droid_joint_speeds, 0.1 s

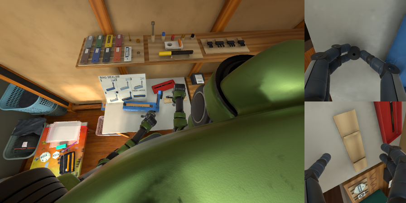R joints 32 -11 101 -2 -106 -2, 367 -406 113, 35 -23 -91, 79 -45 42, 102, tips 0 -60 145, 12 59 147, -12 58 147. L joints -63 -1 75 -31 -45 -129, 305 -128 32, 0 0 -100, 88 -48 0, 17, tips 0 17 145, 12 -17 147, -12 -17 146. Torso joints 815. Base. Head -27 66. Camera 85 -29 997, 36 -19 -91, -46 -89 0

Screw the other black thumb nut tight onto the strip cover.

[0.00, 0.00, 0.00, 0.00, 0.00, 0.00, 0.19, 0.000, 0.000, 0.000, 0.000, 0.000, 0.000, 0.000, 0.000, 0.000, 0.01, -0.13, 0.71, 0.24, -0.51, -0.37, 0.98, 0.000, -0.013, -0.004, 0.000, 0.000, 0.000, 0.000, 0.000, 0.000, 0.000, 0.000, 0.000, 0.00, 0.00, 0.00]
